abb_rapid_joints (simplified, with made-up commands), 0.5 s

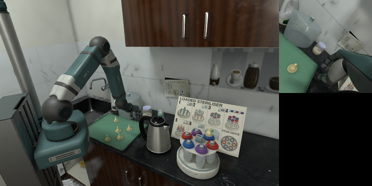R joints -33 46 124 -36 0, 484 289 147, 13 8 -99, 83 53 15, 21, tips 15 29 125, 24 65 126, 7 65 126. Torso joints 805. Base. Camera 164 -662 752, 33 86 -38, 92 -38 -7
MoveAbsJ [-32.6,45.8,124.0,-35.7,-0.2], v10, fine, tool0;
g_MoveTo 21.4;
Set_thumb [15.2,28.5,124.6];
Set_index [23.8,64.9,125.6];
Set_middle [6.7,65.0,125.5];
Set_torso [804.9];
Set_base [0.0,0.0,0.0];

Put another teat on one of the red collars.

MoveAbsJ [-42.0,52.7,132.9,-51.3,-0.1], v300, fine, tool0;
g_MoveTo 21.5;
Set_thumb [15.3,29.0,124.6];
Set_index [23.7,65.0,125.6];
Set_middle [6.7,64.6,125.8];
